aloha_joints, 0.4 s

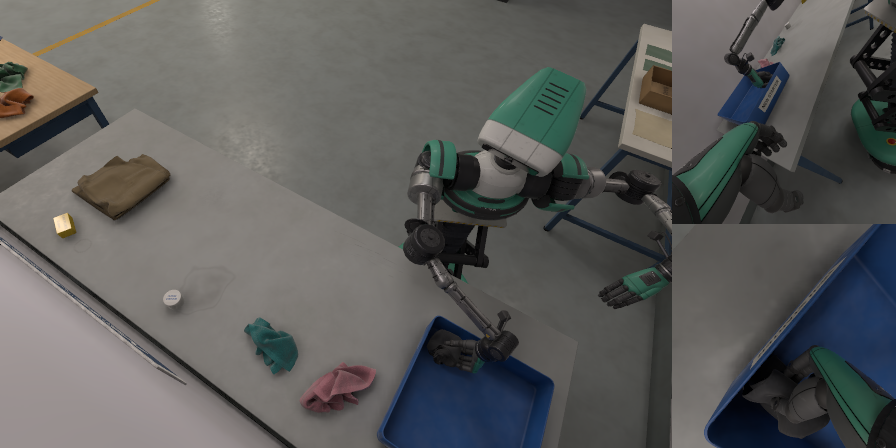R joints 96 12 -100 57 91 -91 -21, 542 -106 64, -30 -68 -67, 26 61 -74, 11, tips 15 29 126, 21 55 126, 3 53 126, -13 48 122, -28 49 110. L joints 123 107 -104 114 119 -82 -58, 349 391 182, 1 0 -100, -39 92 0, 67, tips 15 -5 124, 21 -88 125, 4 -88 125, -13 -88 121, -27 -89 109. Torso joints 242. Base. Camera 877 -496 1161, -57 -1 -82, -9 99 5
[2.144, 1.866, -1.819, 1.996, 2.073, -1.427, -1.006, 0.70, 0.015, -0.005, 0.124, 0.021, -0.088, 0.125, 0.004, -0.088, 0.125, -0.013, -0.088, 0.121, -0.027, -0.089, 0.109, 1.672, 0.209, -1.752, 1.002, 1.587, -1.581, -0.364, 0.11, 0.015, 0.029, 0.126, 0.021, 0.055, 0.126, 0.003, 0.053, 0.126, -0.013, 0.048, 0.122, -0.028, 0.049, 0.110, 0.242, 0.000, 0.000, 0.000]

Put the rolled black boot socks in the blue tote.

[2.144, 1.866, -1.819, 1.996, 2.073, -1.427, -1.007, 0.70, 0.015, -0.005, 0.124, 0.021, -0.087, 0.125, 0.004, -0.088, 0.125, -0.013, -0.088, 0.121, -0.027, -0.091, 0.109, 1.648, 0.116, -1.753, 0.865, 1.582, -1.587, -0.406, 0.00, 0.016, 0.044, 0.122, 0.020, 0.048, 0.123, 0.004, 0.048, 0.124, -0.013, 0.047, 0.121, -0.028, 0.050, 0.110, 0.242, 0.000, 0.000, 0.000]
